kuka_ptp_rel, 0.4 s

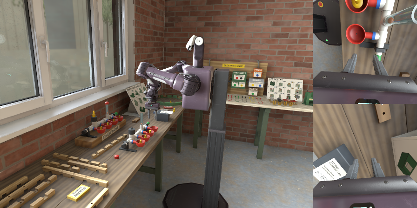R joints 108 55 -126 87 -69 11 -133, 509 -374 121, 0 0 -100, 96 -28 0, 34. L joints 106 -3 -115 95 -63 13 97, 398 -70 122, 0 0 -100, 100 -2 0, 42. Torso joints 734. Base. Camera -128 1502 692, 29 -92 -27, -95 -30 2

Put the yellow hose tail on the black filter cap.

R: PTP_REL {A1 -0.01, A2 0.24, A3 -0.07, A4 -0.08, A5 0.11, A6 0.05, A7 -0.30}
L: PTP_REL {A1 -0.02, A2 -0.40, A3 0.06, A4 -0.30, A5 -0.14, A6 0.10, A7 0.11}
SET_base({forward -2.2, left -21.3, turn_left -0.02})
